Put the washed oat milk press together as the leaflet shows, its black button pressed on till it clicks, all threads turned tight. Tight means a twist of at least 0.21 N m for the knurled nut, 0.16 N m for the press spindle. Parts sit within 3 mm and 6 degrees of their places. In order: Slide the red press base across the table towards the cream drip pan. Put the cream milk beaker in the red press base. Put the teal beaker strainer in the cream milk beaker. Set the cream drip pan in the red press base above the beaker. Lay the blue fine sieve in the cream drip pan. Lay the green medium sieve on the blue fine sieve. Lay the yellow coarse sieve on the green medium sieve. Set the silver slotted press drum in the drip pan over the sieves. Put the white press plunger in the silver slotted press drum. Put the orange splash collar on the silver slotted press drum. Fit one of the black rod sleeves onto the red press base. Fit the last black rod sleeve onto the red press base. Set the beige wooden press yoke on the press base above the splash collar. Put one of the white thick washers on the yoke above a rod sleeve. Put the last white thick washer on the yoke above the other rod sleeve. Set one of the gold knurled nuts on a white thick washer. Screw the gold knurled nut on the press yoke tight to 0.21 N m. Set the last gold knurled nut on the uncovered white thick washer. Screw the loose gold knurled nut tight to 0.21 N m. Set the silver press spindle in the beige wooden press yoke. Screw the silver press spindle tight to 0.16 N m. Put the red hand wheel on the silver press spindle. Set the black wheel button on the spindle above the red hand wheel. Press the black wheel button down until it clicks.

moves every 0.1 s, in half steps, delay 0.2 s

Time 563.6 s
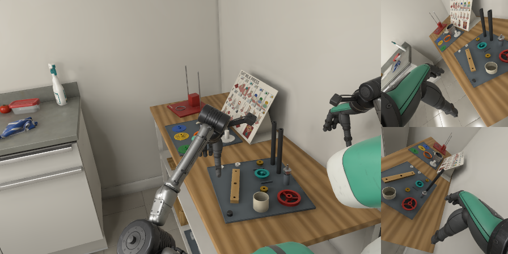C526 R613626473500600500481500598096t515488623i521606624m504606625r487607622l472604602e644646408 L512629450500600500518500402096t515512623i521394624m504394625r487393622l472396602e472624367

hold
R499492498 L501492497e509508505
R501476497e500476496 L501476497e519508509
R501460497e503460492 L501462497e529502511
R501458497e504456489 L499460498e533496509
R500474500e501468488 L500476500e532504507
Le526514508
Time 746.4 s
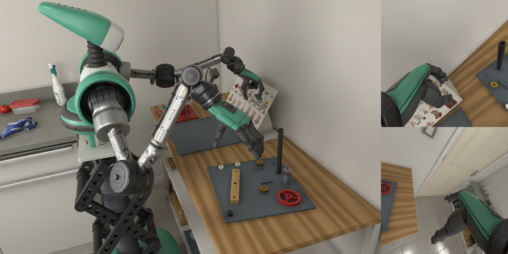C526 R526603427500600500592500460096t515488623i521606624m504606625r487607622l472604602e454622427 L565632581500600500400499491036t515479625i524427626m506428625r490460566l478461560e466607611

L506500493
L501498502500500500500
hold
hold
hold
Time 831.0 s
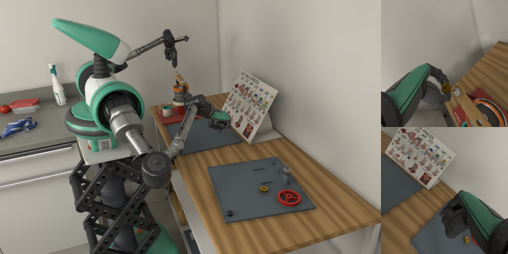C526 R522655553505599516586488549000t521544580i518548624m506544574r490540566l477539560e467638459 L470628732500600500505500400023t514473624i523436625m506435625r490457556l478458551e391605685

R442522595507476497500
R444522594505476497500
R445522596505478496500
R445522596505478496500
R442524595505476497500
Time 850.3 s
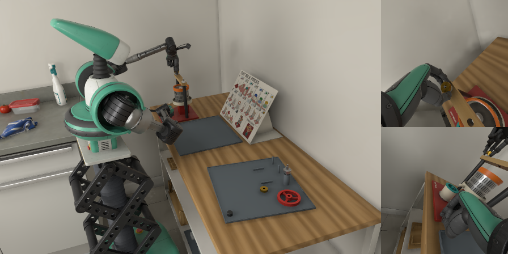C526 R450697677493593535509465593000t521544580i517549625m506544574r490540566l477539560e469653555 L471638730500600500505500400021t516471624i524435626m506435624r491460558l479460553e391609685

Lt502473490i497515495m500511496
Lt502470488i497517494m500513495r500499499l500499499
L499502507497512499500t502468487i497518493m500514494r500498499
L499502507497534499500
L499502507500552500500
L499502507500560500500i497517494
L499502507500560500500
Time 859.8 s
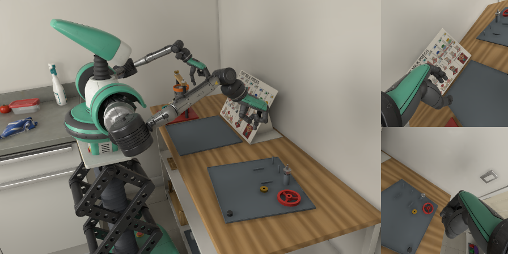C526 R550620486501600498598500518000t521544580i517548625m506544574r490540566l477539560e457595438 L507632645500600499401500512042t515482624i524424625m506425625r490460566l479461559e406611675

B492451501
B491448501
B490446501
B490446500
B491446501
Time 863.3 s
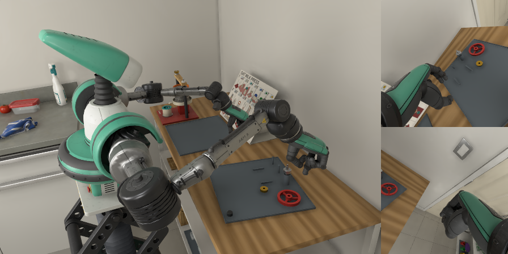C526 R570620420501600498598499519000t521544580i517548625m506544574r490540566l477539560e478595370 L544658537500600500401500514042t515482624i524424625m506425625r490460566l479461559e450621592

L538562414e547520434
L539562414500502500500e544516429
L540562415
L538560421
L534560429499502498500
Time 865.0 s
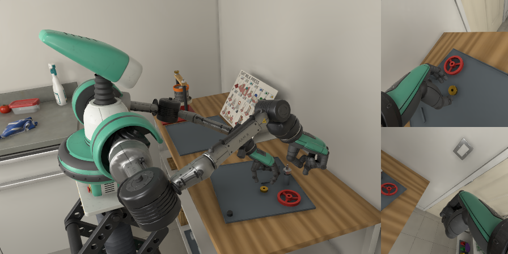C526 R570620420501600498598499519000t521544580i517548625m506544574r490540566l477539560e478595370 L561688501500600500402500517042t515482624i524424625m506425625r490460566l479461559e470630557

L498530501
L498520501
hold
L500502500
hold
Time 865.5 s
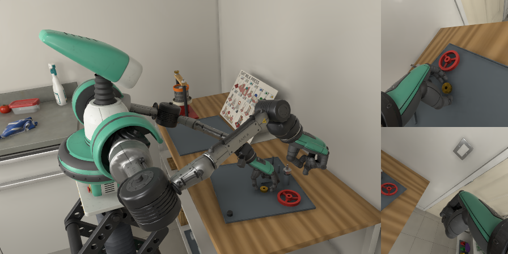C526 R570620420501600498598499519000t521544580i517548625m506544574r490540566l477539560e478595370 L561697501500600500402500517042t515482624i524424625m506425625r490460566l479461559e469633555

hold
Lt500495500i500505500m500505500
Lt500489500i500511500m500510500
Lt500489500i500511500m500511500
Lt500490500i500511500m500511500
Lt500500499i500499500m500499500
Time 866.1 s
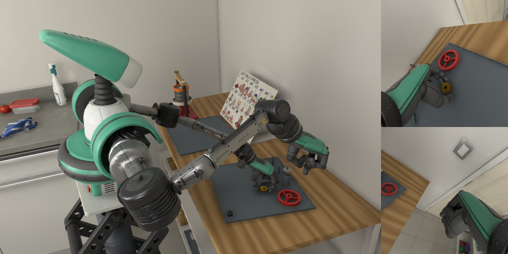C526 R570620420501600498598499519000t521544580i517548625m506544574r490540566l477539560e478595370 L561697501500600500402500517029t515475624i524431625m506431625r490460566l479461559e469634555

Lt501495498i499500499m500499499r500499498l500500498
Lt501490497i499501498m500501498r500500497
Lt501491498i499503499l501500497
Lt501492499i500506499m500505499r500500497
Lr500500497l501499498
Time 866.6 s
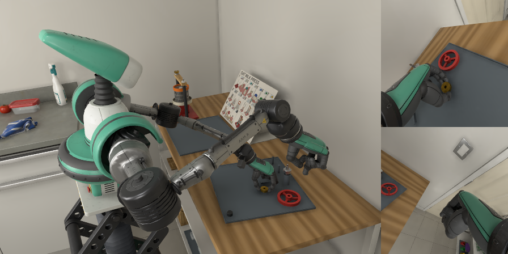C526 R570620420501600498598499519000t521544580i517548625m506544574r490540566l477539560e478595370 L561697501500600500402500517024t515472623i523432625m506433625r490460564l479461558e469634555

Li500507499m500505499l500500498
Lt500490498m500505499r500500497l500500498
Lm500505498l500500498
hold
Lt501489497m500505498r499499498l500499498
Lt501492498i499504499m500503499
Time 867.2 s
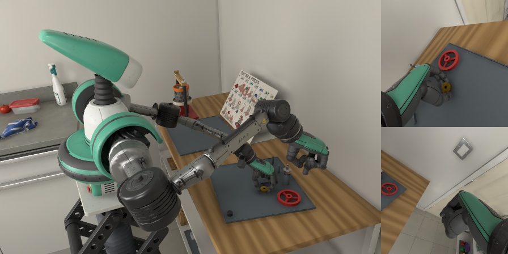C526 R570620420501600498598499519000t521544580i517548625m506544574r490540566l477539560e478595370 L561697501500600500402500517023t515472624i524434625m506434625r491460559l479460554e469634555

L500498500
L500494500r500499499l500499499
L494484507500498500500
L485466516500496500500
L471452533500490500500r500498499e489480558
L454440554500482500500e477476579
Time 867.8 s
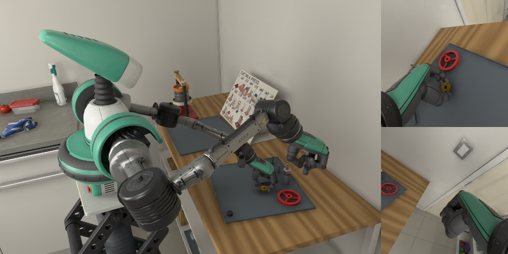C526 R570620420501600498598499519000t521544580i517548625m506544574r490540566l477539560e478595370 L561696501500600500401500517024t515473624i524434625m506434625r490459557l478459552e469633556

L440438572500474500500t501490498i499505499m500505499e467478590
L438438579500472500500t501489498i499506499e459478587
L438442581499474503500t501489497e457478579
L441440582499474503500
L442444584501474502500
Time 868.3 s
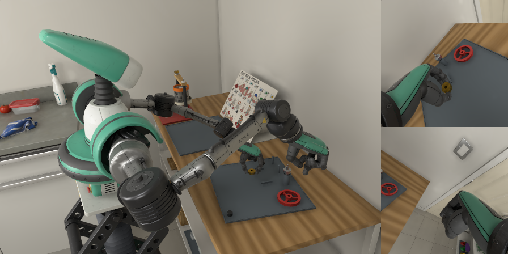C526 R570620420501600498598500519000t521544580i517548625m506544574r490540566l477539560e478595370 L549682515501600500400501500023t515472624i524434626m506434625r490457556l478459551e462628575

L445442587501474502500i499507498
L449444590501474502500e449472557
L452444592499472503500e450470549
L455444593499472503500e447470547
L458444594501474502500
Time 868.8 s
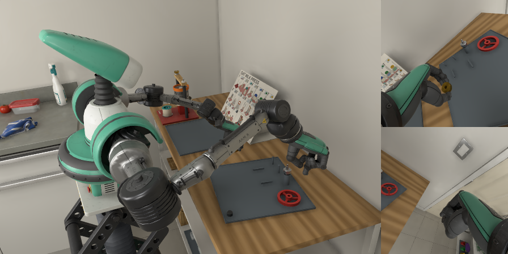C526 R570620420501600498598500519000t521544580i517548625m506544574r490540566l477539560e478595370 L535668537501600500403501477023t515472624i524434626m506434625r490457556l478459551e449623592

L460444595501474502500
L463446596501472502500
L466446597501472502500
L466444597501474502500e448470526
L463444596498474501500e446470522
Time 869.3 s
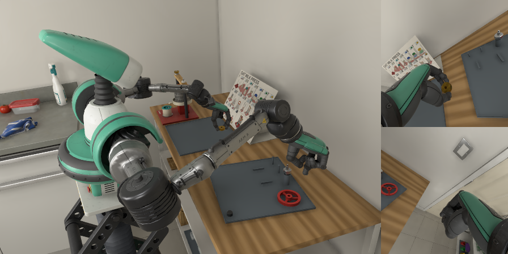C526 R570620420501600498598499519000t521544580i517548625m506544574r490540566l477539560e478595370 L525654561500600500411500455023t515472624i524434626m506435625r490457556l478459551e435616603

L463446596500474500500e449474519
L462446595500474500500e452478515
L462446595501474502500e459480512
L461444593501474502500e460480509
L459446594500474500500e461480507
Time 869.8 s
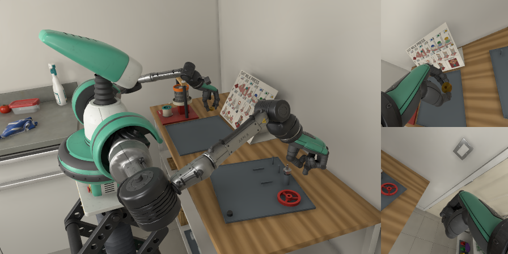C526 R570620420501600498598500519000t521544580i517548625m506544574r490540566l477539560e478595370 L516640586500600500424500435023t515472624i524434626m506435625r490457556l478459551e421610608

L458446590500474500500
L458448585500474500500
L465456571500480500500m499506497
L474466554500488500500
L484480532501494502500
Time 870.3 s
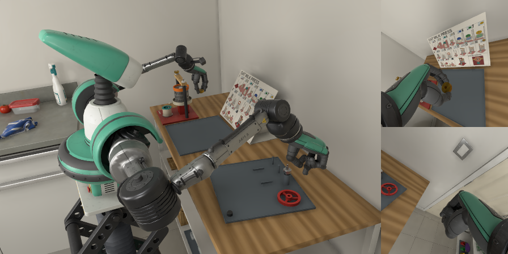C526 R570620420501600498598499519000t521544580i517548625m506544574r490540566l477539560e478595370 L505626609500600499441500419023t515472624i524434626m506435625r490457556l478459551e412605610

L493492514m500504498
hold
hold
hold
hold
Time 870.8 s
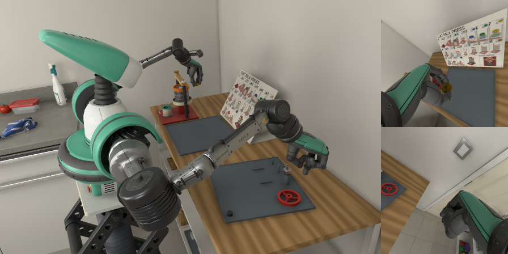C526 R570620420501600498598499519000t521544580i517548625m506544574r490540566l477539560e478595370 L502622617500600500446499416023t515473624i524434625m506435624r490457556l478459551e409604610

hold
B501506500
B503516499
B505528499
B507539498
B509549498
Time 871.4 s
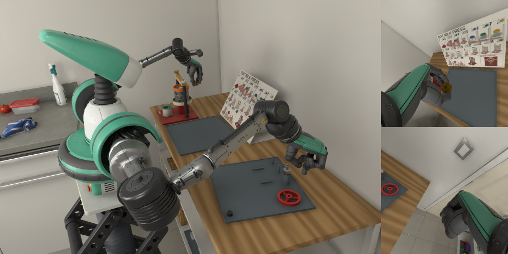C526 R569621422501600499598500518000t521544580i517548625m506544574r490540566l477539560e477595373 L501621619499600500446500416023t515473624i524434625m506435624r490457556l478459551e409604613

B511557498
B512563498
B513566498
B513568497
B513567497
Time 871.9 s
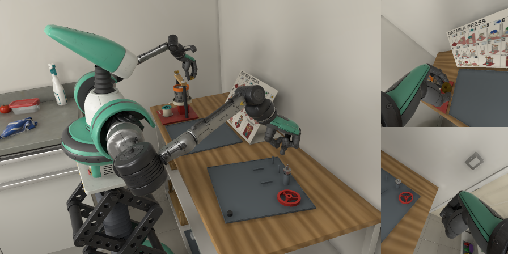C526 R561620449501600498598499518000t521544580i517548625m506544574r490540566l477539560e469595397 L494622647500600500445500416023t515473624i524434625m506435624r490457556l478459551e403604638

B512565497
B511560498
B510553498
B508544498
B506534499
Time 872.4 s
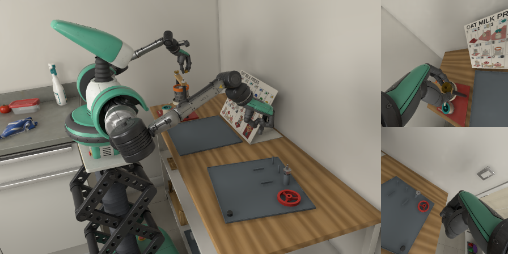C526 R551620481501600498599499517000t521544580i517548625m506544574r490540566l477539560e459595430 L487622680500600499445499417023t515473624i524434625m506435624r490457556l478459551e395604671

B504523500
B503511500
hold
hold
hold
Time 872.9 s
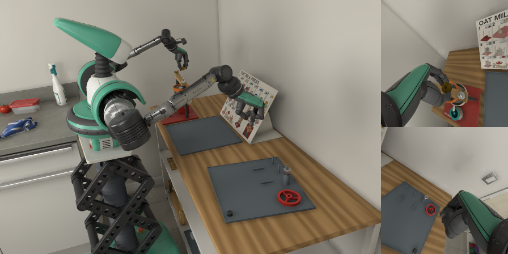C526 R547620494501600498599499517000t521544580i517548625m506544574r490540566l477539560e455595445 L483622693500600499444499417023t515473624i524434625m506435624r490457556l478459551e391604687

hold
hold
hold
hold
hold
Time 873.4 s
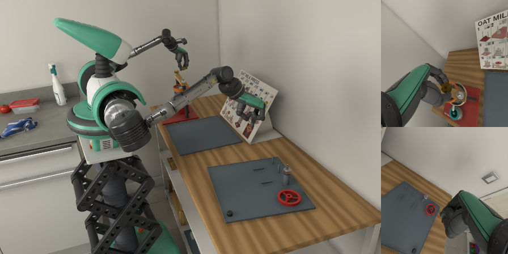C526 R548620493501600498599499517000t521544580i517548625m506544574r490540566l477539560e455595445 L484622692500600500444500417023t515473624i524434625m506435624r490457556l478459551e391604687

L499498498
hold
R496504511500498500500 L497500499
R492516530502494499500 L491502495m500504499
R485532553504488498500 L488506492
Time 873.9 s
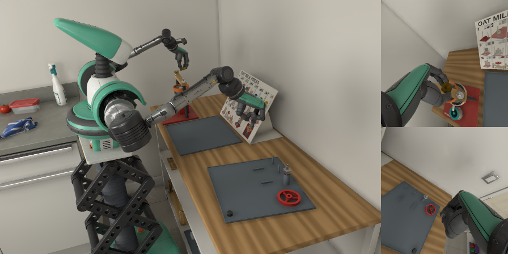C526 R548620493501600498599499517000t521544580i517548625m506544574r490540566l477539560e455595445 L484622692500600500444500417023t515473624i524434625m506435624r490457556l478459551e391604687

R475544575505482497500 L490518492
R469552591505478497500 L495524494
R468554598505476497500 L499522498
R469554600507476497500 L500512500
R466552599507476497500 L500506500
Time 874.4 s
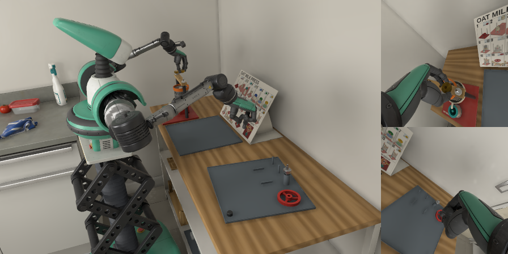C526 R543630510503600502595497530000t521544580i517548625m506544574r490540566l477539560e455595445 L482626690500600500444500417023t515472624i524434625m506435625r490457556l478459551e389605687

R461548597508478498500
R459546598508478498500
R458544599507478497500
R455544598505476497500
R450540598505476497500
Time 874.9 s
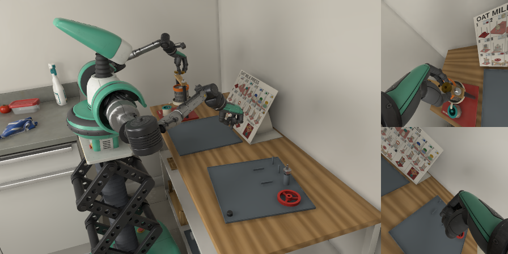C526 R533643536504600508587493549000t521544580i517548625m506544574r490540566l477539560e463601448 L482627690500600500444500417023t515472624i524434625m506435625r490457556l478459551e388606687

R448538597507478497500
R447536595507478497500
R445534596507478497500
R442532595505478497500e548554551
R439530597505478497500
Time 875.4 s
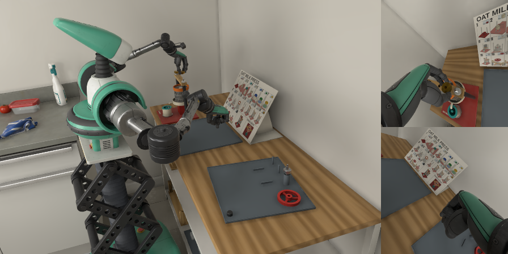C526 R521654562504599514575488565000t521544580i517548625m506544574r490540566l477539560e475613456 L482627690500600500444500417023t515472624i524434625m506435625r490457556l478459551e388606687

R438528595507480497500
R437528593508480498500
R437528593506478499500
R440528594505478497500
R438528595507480497500e522552582
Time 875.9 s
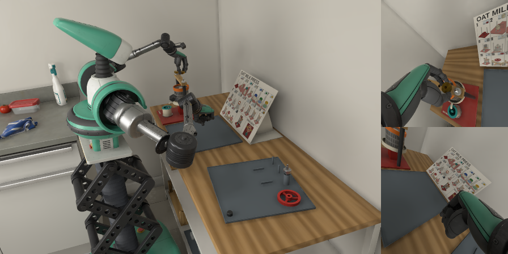C526 R505661586503598520561482577000t521544580i517548625m506544574r490540566l477539560e486628471 L482627690500600500444500417023t515472624i524434625m506435625r490457556l478459551e388606687

R438528595507480497500e516546583
R438526595507480497500
R440526594505480497500
R440528594505480497500
R440526594505480497500
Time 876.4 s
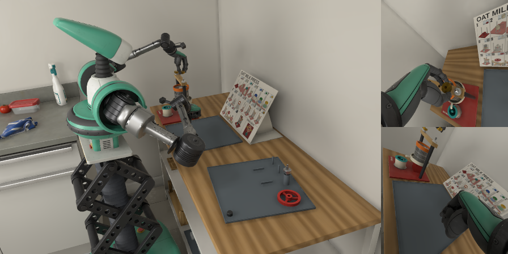C526 R489669611501597525546477586000t521544580i517548625m506544574r490540566l477539560e492642492 L482627690500600500444500417023t515472624i524434625m506435625r490457556l478459551e388606687

R440528594505480497500e492526587
R440528594505482497500e487520587
R441528596506484499500e483518587
R443526597506484499500
R445526596505486497500
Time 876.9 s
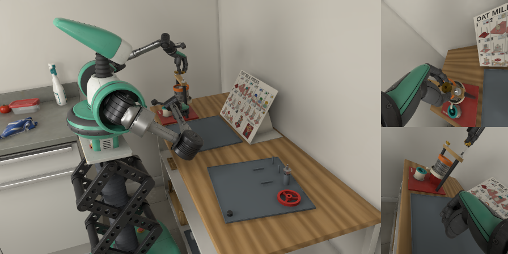C526 R473676636498596528530473592000t521544580i517548625m506544574r490540566l477539560e490650516 L482627690500600500444500417023t515472624i524434625m506435625r490457556l478459551e388606687

R445526596505486497500
R443530597505488497500 Lt500489497m500504499
R445532596505488497500e463490587
R449534590504488500500e476468586
R460534576504490500500e482460575
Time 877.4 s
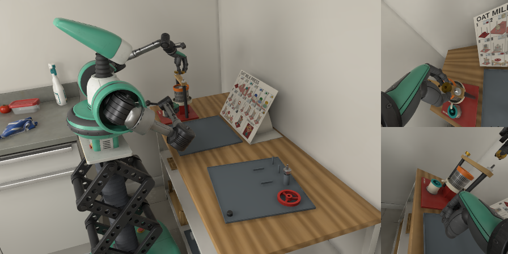C526 R458683661496595532517469594000t521544580i517548625m506544574r490540566l477539560e482653539 L482627690500600500444500417023t515472624i524434625m506435625r490457556l478459551e388606687

R471534557e478474557
R485532534502498499500e478494532
R494526516502498499500
hold
hold
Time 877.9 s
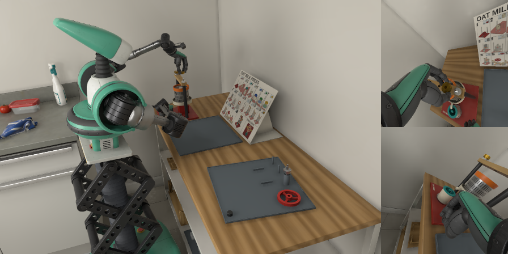C526 R449692677495594533511468594000t521544580i517548625m506544574r490540566l477539560e475646557 L482627690500600500444499417023t514472624i524434625m506434625r490457556l478459551e388606687

hold
hold
L499500498
L502502495502500499500
L503506492
L502508490502500499500
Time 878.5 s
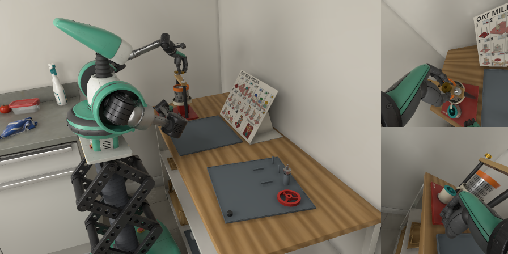C526 R449693677495594534510467594000t521544580i517548625m506544574r490540566l477539560e474647557 L482627690500600500444500417023t514472624i524434625m506434625r490457556l478459551e388606687

L503508492502500499500
R500500500 L502508495504500498500
L502510495
L499510494t502489498
L500510496
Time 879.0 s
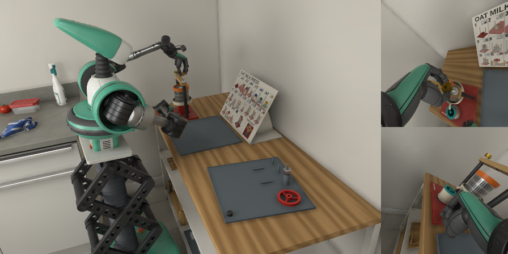C526 R450693677495594534510467594000t521544580i517548625m506544574r490540566l477539560e474647557 L483629688501600502444502417023t514472624i524434625m506434625r490457556l478459551e388607687

L501508497
L501508497
L501508497503500501500
L500510500
L500510500500500500500
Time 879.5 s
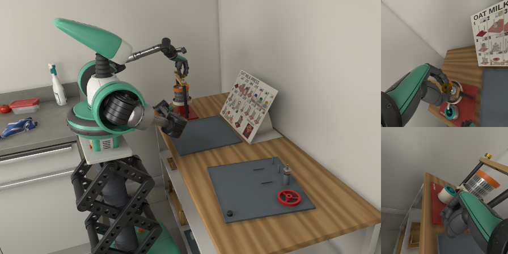C526 R450693677495594534510467594000t521544580i517548625m506544574r490540566l477539560e474647557 L483632687501600502444502417023t515472624i524434625m506435625r490457556l478459551e388607687

L500510500
L499510498
L500512500
L500510500
L500508500
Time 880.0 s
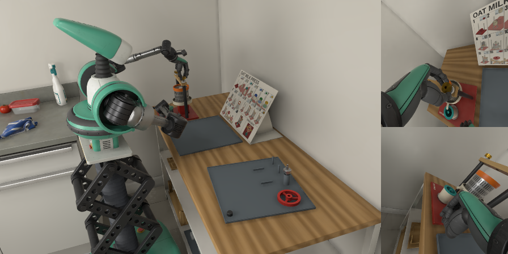C526 R450693677495594534510467594000t521544580i517548625m506544574r490540566l477539560e474647557 L483635687501600503444502417023t515472624i524434625m506435625r490457556l478459551e388608687

L500504500
L500504500
L500500500
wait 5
R500506500
R500520500
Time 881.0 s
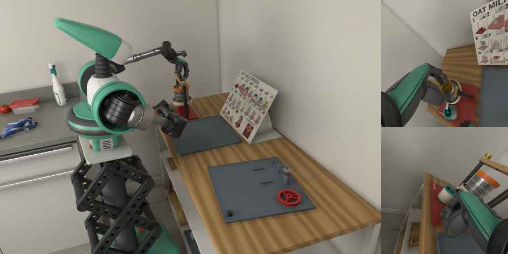C526 R450693677495594534510467594000t521544580i517548625m506544574r490540566l477539560e474647557 L483636687501600503444502417023t515472624i524434625m506435625r490457556l478459551e387608687

R500528500
R500524500
R499516498i500499500
R499522498
R500524500
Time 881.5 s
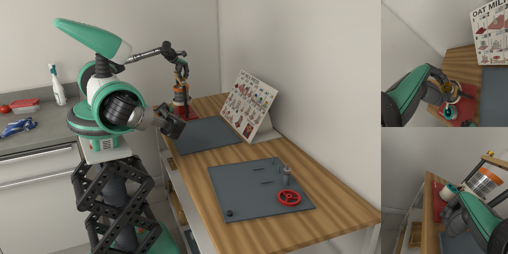C526 R450696677495594534510466594000t521544580i517548624m506544574r490540566l477539560e473648557 L483636687501600503444503417023t515472624i524434625m506434625r490457556l478459551e387608687

R500524500i500501500 L501500502
R499526498
hold
Ri500501500
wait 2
Lt501494499i500504499m500503499
R499528498 Lt500499500i500501500m500501500
Lt500501500i500499500m500499500
Lt500502500i500498500m500498500
Lt500502500i500498500m500498500
Ri500502501 Lt500503500i500498500m500498500
Lt500506500i500495500m500494500r500502502l500501502
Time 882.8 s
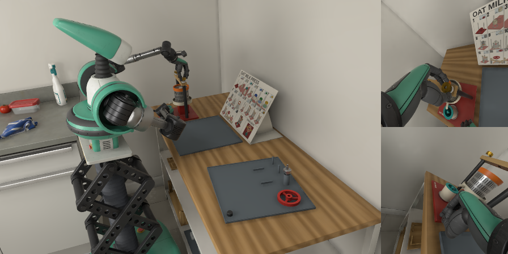C526 R450697677494593536510465593000t521544580i517547624m506544574r490540566l477539560e473649557 L483636687501600503444503417027t514474625i524432626m506432626r490457556l478459551e387608687

Lr500501504l500501504
Ri500503501 Lm500497500r500501503l500501503
Lr500501507l501502503
Lr500501505l501502503
Lr500501505
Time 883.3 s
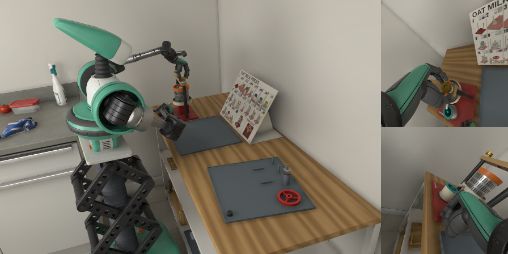C526 R450697677495593536510465593000t521544580i517548625m506544574r490540566l477539560e473649556 L483636687501600503444503417038t514479625i524427626m506426626r490458560l478460555e388608687

L504504509
L510506517496500502500l500500502
Ri499502500 L508508527494500501500
L496506535
L492504541l500499501
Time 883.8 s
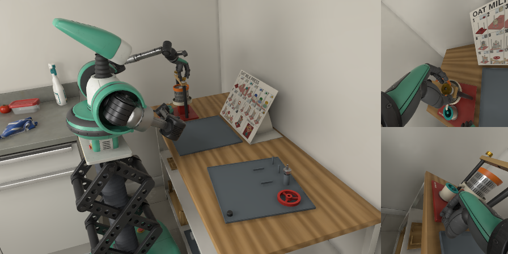C526 R450697677495593536510465593000t521544580i517548625m506544574r490540566l477539560e473649556 L484636688500600502444501417039t514480625i524426626m506427626r490460565l479462558e388609687

L504502547500500500500t500496499
L522502543t501493499
L541504527t502490499
L548504504t506489499
L541504474t509491500
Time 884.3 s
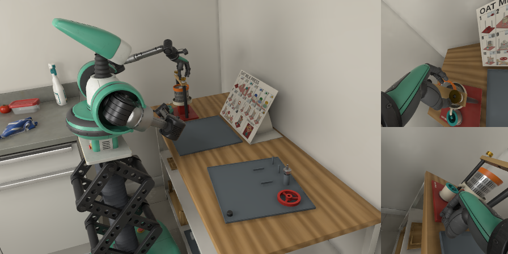C526 R450697677495593536510465593000t521544580i517547624m506544574r490540566l477539560e473649557 L485636697500600500444500417044t509485624i524426626m506427626r490460566l478461560e388609687

L520504458t510497501
L493504457500500500500t507503501
Ri499504501 L473502471t502505501
Ri499505501 L463502491t498505501
Ri499506501 L463504510t496505501
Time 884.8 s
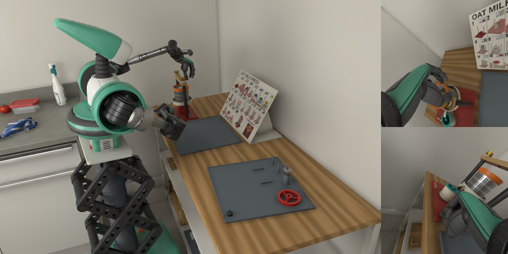C526 R450697677494593536510465593000t521544580i517547624m506544574r490540566l477539560e473649557 L490636690500600500444500417033t519474624i524426626m506427626r490460566l478461560e394610686

Ri499506501 L470502529t494504500
Ri499507501 L482502541
R501530502i499507501 L501502550t493498499
Ri499507501 L523504545t495494499
Ri499508502 L542504529t498491499e539496498
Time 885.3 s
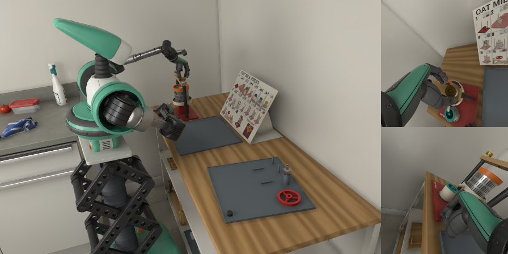C526 R450697677495593536510465593000t521544580i517548625m506544574r490540566l477539560e473649556 L483636693500600500444500417045t515486625i524426626m506427626r490460566l478461560e387609687

L549504506t502491499
Ri498509502 L543502478t508491500
Ri498510502 L523504459t511496501
L495504456t511503502
R500528500i498511502 L473504471t508509502
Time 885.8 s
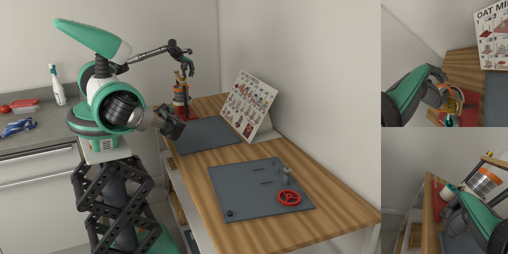C526 R450697677494593536510465593000t521544580i517547624m506544574r490540566l477539560e473649556 L491636695500600500444500417029t509470622i524426626m506427626r490460566l478461560e393609687

Ri498512502 L463504491t503511502
L464504512t500509501
Ri498511502 L470504529t497507501
Ri498511502 L485504540t495503500
Ri498511502 L504504547t494499500
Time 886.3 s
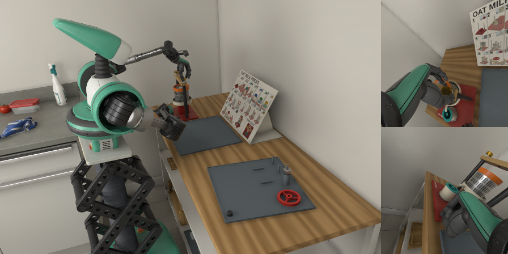C526 R449697677494593535510465593000t521544580i517549625m506544574r490540566l477539560e473649556 L484637690500600501444501417040t521482625i524426626m506427626r490460566l478461560e389609687

Ri498511502 L523504545t495495500
R500530504i498511502 L543502531t497490500
Ri498512502 L550502508t502487500
Ri498512502 L543504478t506488499
L525504460t513490500e521496497
